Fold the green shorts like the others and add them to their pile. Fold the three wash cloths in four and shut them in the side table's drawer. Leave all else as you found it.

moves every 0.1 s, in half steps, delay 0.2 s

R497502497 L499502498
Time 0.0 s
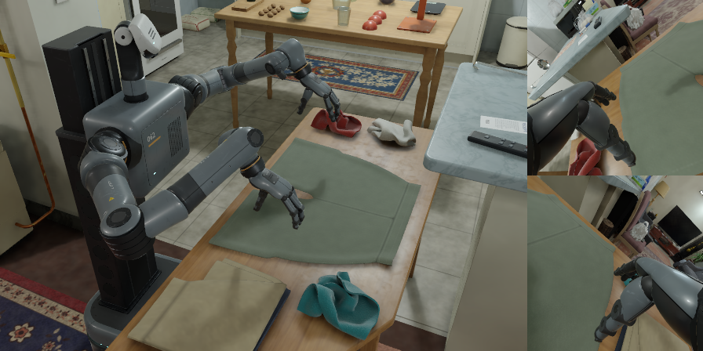C534 R510698501501600499593499463096t517487622i529606624m506607625r482607621e430665436 L545689619500600500407500536096t517513622i529394623m506393625r482393621e458681673

hold
R497504499504502500500
R493506503510502502500 L498500496
R488508507515504504500
R483510512522506506500
R479510518529510507500e519510509
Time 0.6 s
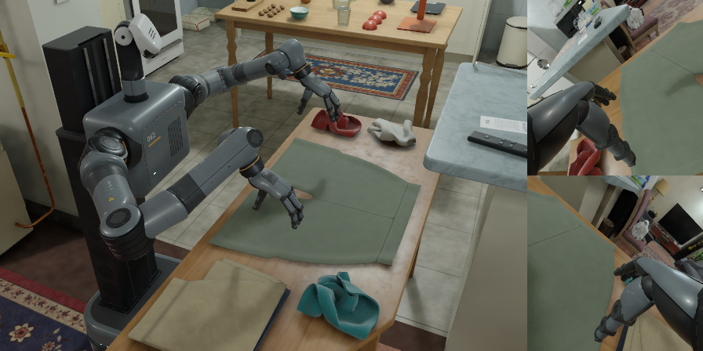C534 R509699501500600502592501462096t517487622i529606623m506607625r482607621e429666436 L545689619500600500407500536096t517513622i529394623m506393625r482393621e458682673

R476510519534512509500e517510510
R471508524540514511500e511514506
R466504528545518513500e510518507
R465498530550522515500e507520506
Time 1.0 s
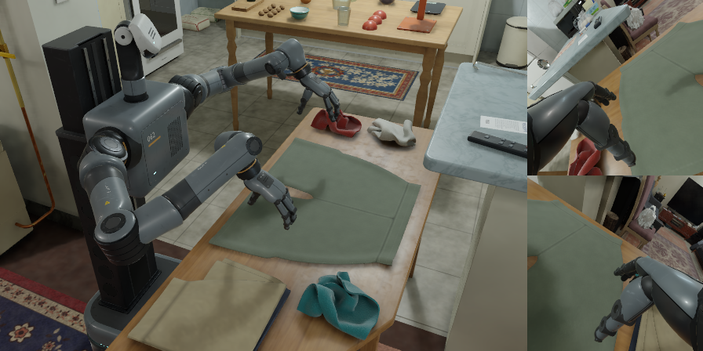C534 R505700506496598521589513457096t517487622i529606623m506607625r482607621e426668434 L544689619500600500407500536096t517513622i529394623m506393625r482393621e458682673

R462492532555524520500e504522505
R462482532559528525500e502524504
R463472529564532527500e495522502
R464464527568536531500e490524502
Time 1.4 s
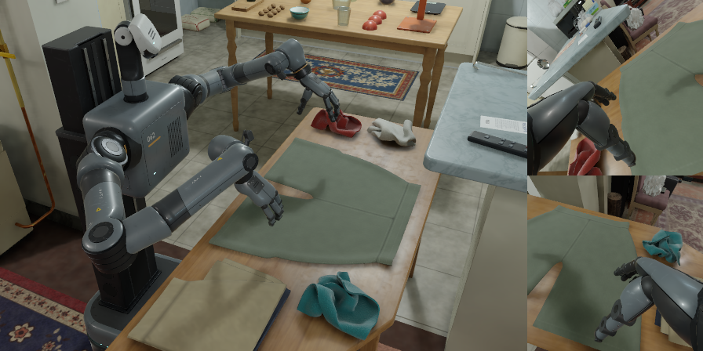C534 R496698516491580560577544454096t517487622i529606623m506607625r482607621e417673432 L545689619500600500407500536096t517513622i529394623m506393625r482393621e458682673

R466454522571540537500e487524501
R470444515574542544500e485522500
R476436504576544550500e483518501
R482430493576546554500e481514502
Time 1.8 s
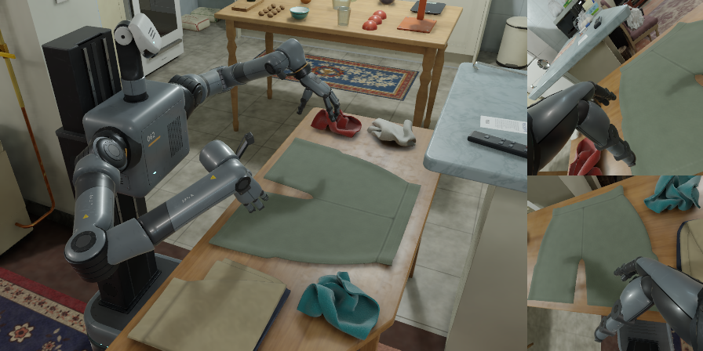C534 R490689523497545589554576464096t517487622i529606623m506607625r482607621e409677431 L544689619500600500407500536096t517513622i529394623m506393625r482393621e458682673

R489428479579548561500e477516503
R496428467582546567500e475512502
R501430454581546571500e472502501
R509436441584544577500e470496500
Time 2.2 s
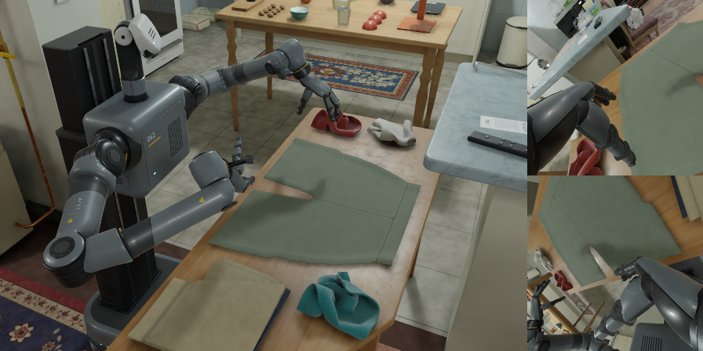C534 R487672523523494597511599504096t517487622i529606623m506607625r482607621e398680431 L545689619500600500407500536096t517513622i529394623m506393625r482393621e458682673

R515444430586542582500e465490500
R518456422587540584500e470486502
R519468418589536590500e470480502
R518482416593530593500e470474502
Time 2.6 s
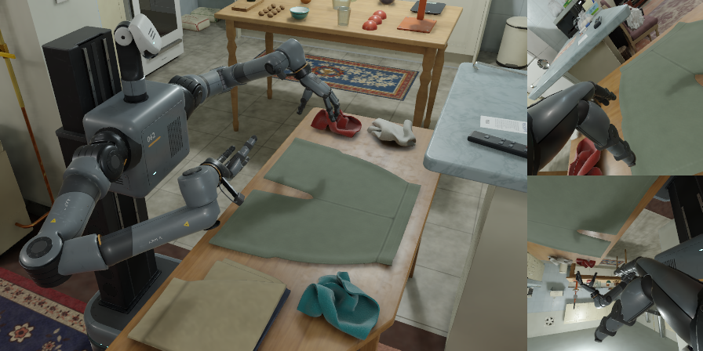C534 R491657511565467568470572563096t517487622i529606623m506607625r482607621e385680432 L545689619500600500407500536096t517513622i529394623m506393625r482393621e458682673

R512494418596524594500e469468503
R506502428598518595500e471470504
R498504440600510594500e476470504
R495502448601504587500e482468504
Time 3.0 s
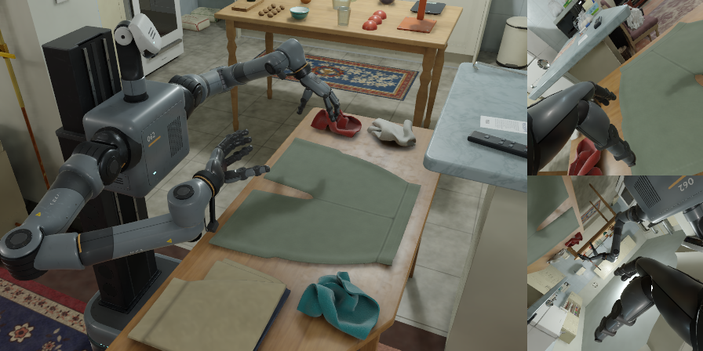C534 R496652491595496531469479593096t517487622i529606623m506607625r482607621e371675434 L545689619500600500407500536096t517513622i529394623m506393625r482393621e458682673

R497500449599504577500e482466504
R510500437590510566500e494474501
R527508416572522556500e503482497
R542524388549538548500e508486494
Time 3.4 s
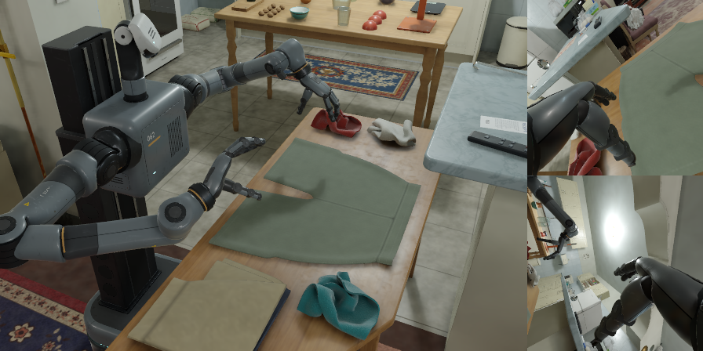C534 R496653481589528537502418558096t517487622i529606623m506607625r482607621e366670436 L544689619500600500407500536096t517513622i529394623m506393625r482393621e458682673

R547548368523548547500e513496494
R538562363499550546500e518502492 Le489514500
R521568373486542548500e516512491
R503568392478530549500e524540490
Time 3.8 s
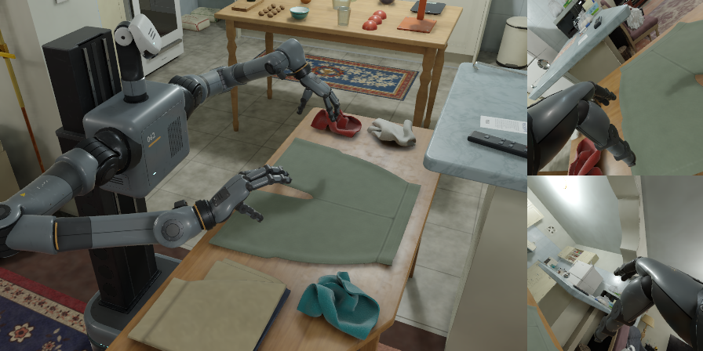C534 R505658460583548530544412517096t517487622i529606623m506607625r482607621e365663436 L545689619500600500407500536096t517513622i529394623m506393625r482393621e458682673

R488564403478518549500e521544489
R477556418480508548500e524514490
R471552439481502547500e525478491
R463548455484496544500e517460495
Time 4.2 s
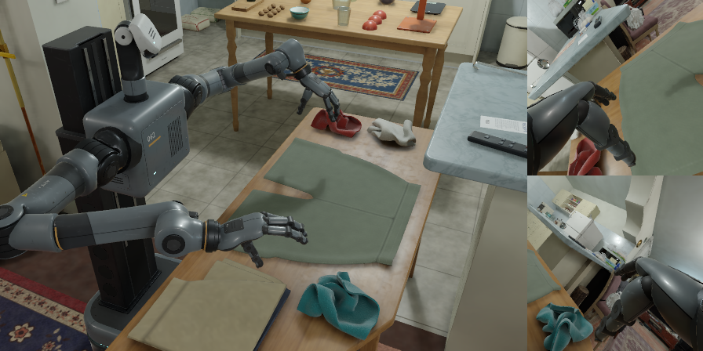C534 R508674438565576505575435512096t517487622i529606623m506607625r482607621e369665435 L544689619500600500407500536096t517513622i529394623m506393625r482393621e458682673

R458542468488492542500e515458495
R454532479491486539500e515462495
R453524488494482536500
R455516496496480530500
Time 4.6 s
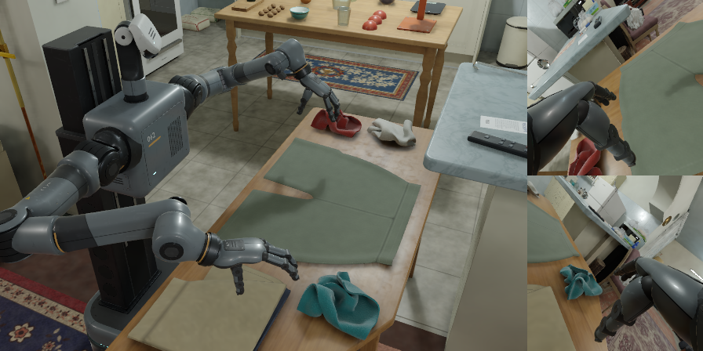C534 R500684428538592496591463519096t517487622i529606623m506607625r482607621e372665434 L545689619500600500407500536096t517513622i529394623m506393625r482393621e458682673

R457510501499478527500
R460506504501476523500
R463502505502478519500
R466500506501480517500
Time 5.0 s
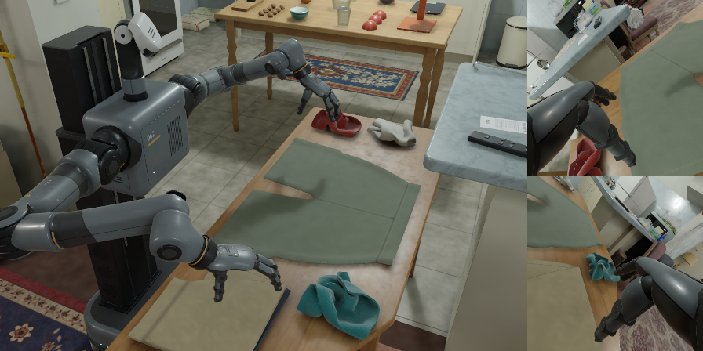C534 R490688427516599496593486534096t517487622i529606623m506607625r482607621e373662433 L544689619500600500407500536096t517513622i529394623m506393625r482393621e458681673

R470498507501482513500
R474498505502484510500
R480498504503486507500
R486498502502490505500
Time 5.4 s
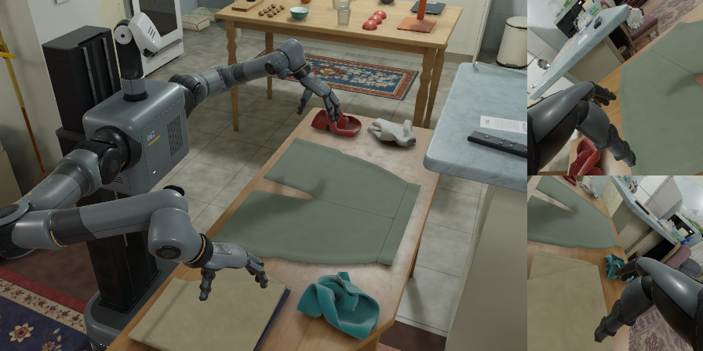C534 R482688429504600499587497549096t517487622i529606623m506607625r482607621e375661433 L545689619500600500407500536096t517513622i529394623m506393625r482393621e458681673

R489500500502494504500
hold
hold
hold
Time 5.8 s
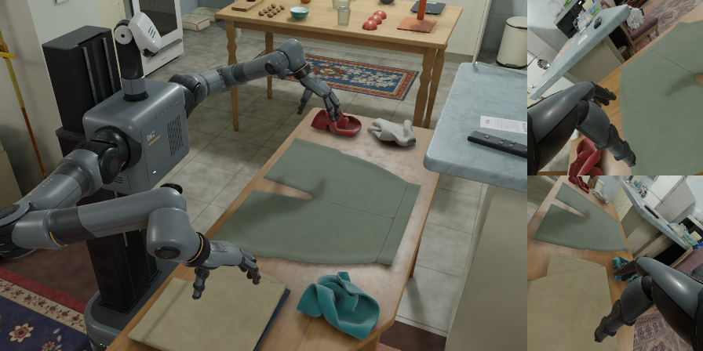C534 R479687430501600500584500554096t517487622i529606623m506607625r482607621e375661432 L545689619500600500407500536096t517513622i529394623m506393625r482393621e458681673

hold
hold
R497504497
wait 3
L508502479500506500500t500495501i499505501m500506500r501506500
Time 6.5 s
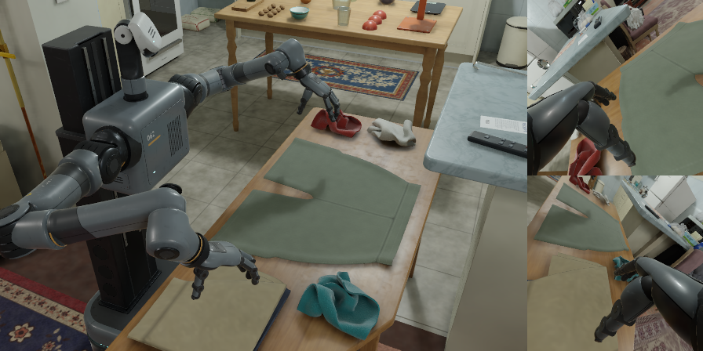C534 R479688430500600500584500554096t517487622i529606623m506607625r482607621e375661433 L544689619500600500407500536096t517513622i529394623m506393625r482393621e458681673

L515502460500510500500t500489502i499511501m500511500r501511500
L523502444500516500500i499511501m500512500r501512500
L526504430500522500500t500489500i499512500m500512500r501512500
L527506418500526500500t500489500i499512500m500512500r501512500
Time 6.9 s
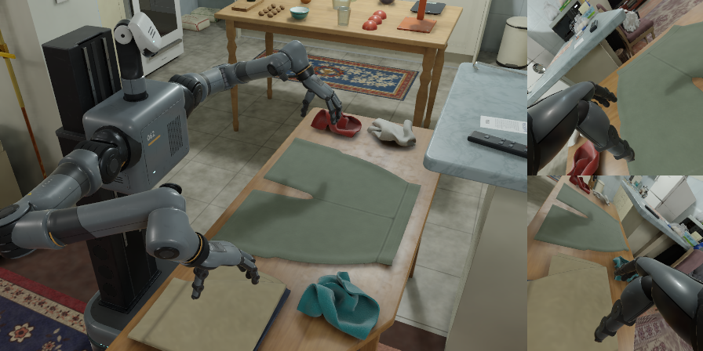C534 R479687430500600500584500554096t517487622i529606623m506607625r482607621e375661433 L547689614500600500409500541087t517506624i528402625m506401625r483401621e460679673

L526506410499526498500t500490500i499511500m500512500r501512500
L518504407499528498500t500488500i499512500m500512500r501512500
L510504408497528499500t500497500i500501500m500501500r500506500
L501506412497528499500t500486499i500506499m500502499r500504500
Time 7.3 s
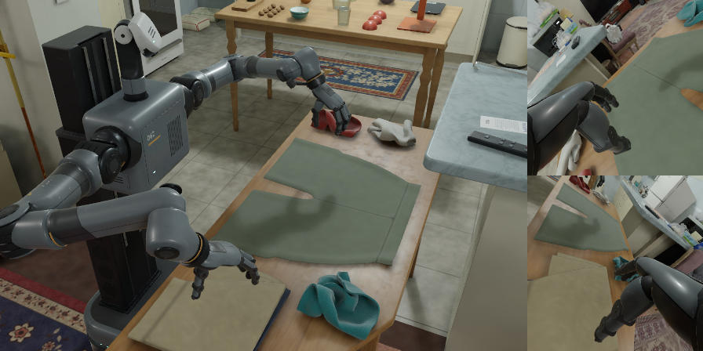C534 R479688430500600500584500554096t517487622i529606623m506607625r482607621e375661433 L553690595500600501420499559058t517492624i527418625m506417625r484417621e473667668

L489508415497530499500t500499500i500503500m500504500r500503500
L477508416497530499500t500497500m500505500
L467506420498528501500t499500500m500504500
L461506421500528500500t501488498i500506499
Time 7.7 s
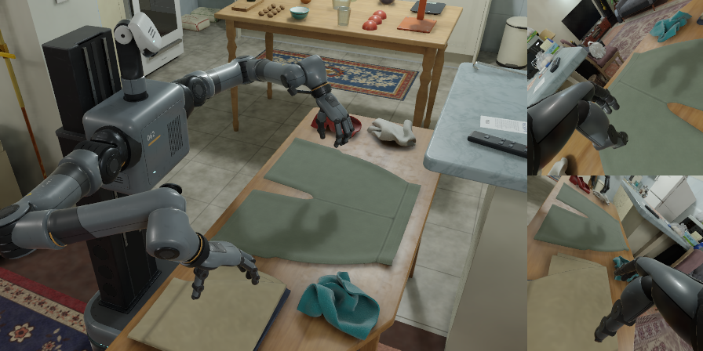C534 R479688430500600500584500554096t517487622i529606623m506607625r482607621e375661433 L552691580500600501432500573046t517484624i526422625m506420624r485422621e481668663

L457508421500528500500t500499500i500501500m500501500
L455508422498528501500t500501500i500499500
L451508423498528501500
L447508425500528500500
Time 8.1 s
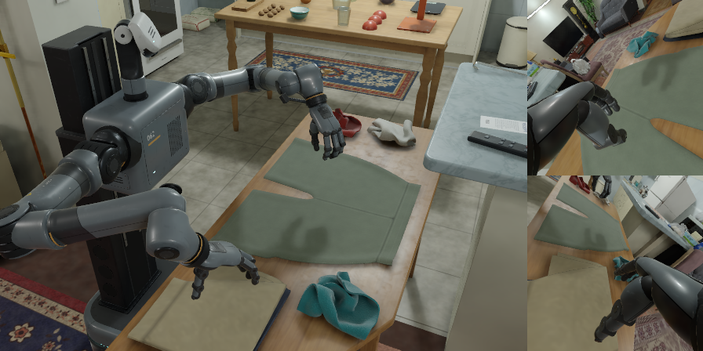C534 R479688430500600500584500554096t517487622i529606623m506607625r482607621e375661433 L543693564500600501448499586039t517480623i526425624m506423624r485423621e489673656

L445508424500528500500
L444508426498526501500
L443508429498526501500
L442508432500528500500
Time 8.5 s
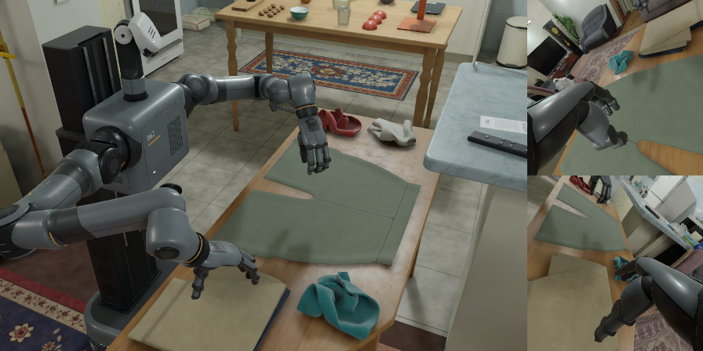C534 R479688429500600500584500554096t517487622i529606623m506607625r482607621e375661433 L531694546500600500470500595044t517483623i526423625m506423624r485423621e498678645

L443510435500528500500
L444512437498526501500
L444512442498526501500
L441514445500526500500
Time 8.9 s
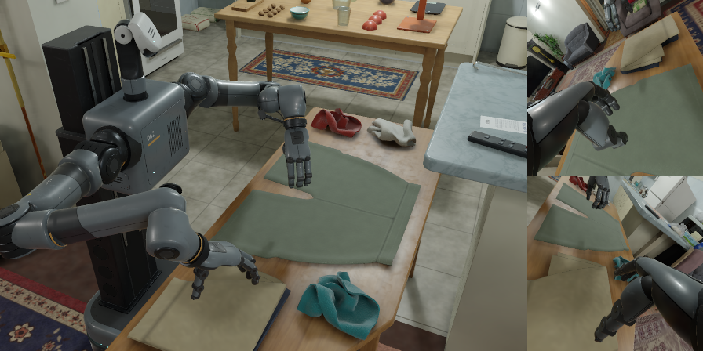C534 R479688429500600500584500554096t517487622i529606623m506607625r482607621e375661433 L519696533501600500490500599044t517483623i526423625m506423624r485423621e503681634

L439518450500524500500
L435520452499524503500
L431522456499524503500
L428526460500524500500
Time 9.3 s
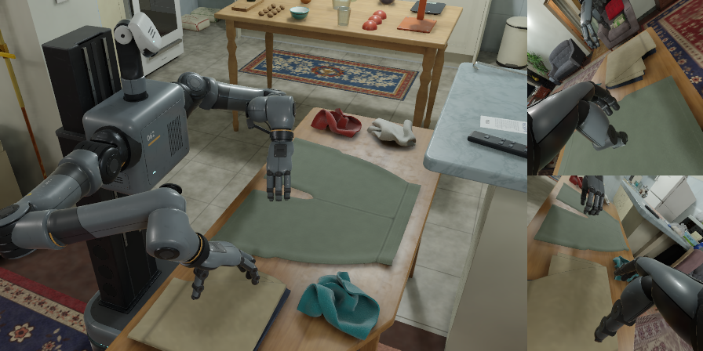C534 R479688429500600500584500554096t517487622i529606623m506607625r482607621e375661433 L507699523501600501506499600044t517483623i526423625m506423624r485423621e505683626

L424528461500522500500
L423530464500522500500
L423530468498524501500
L424530472498522501500
